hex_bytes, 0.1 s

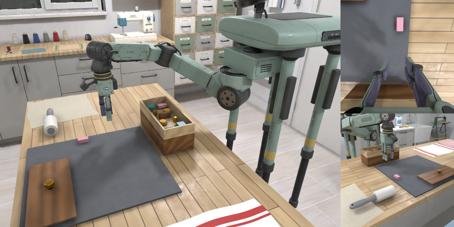R -246 468 930, 1 100 0, -39 0 92, 39. Base. Camera 585, 0 45 89, 100 0 0

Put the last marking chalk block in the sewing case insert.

918816854800800800AD1800800800
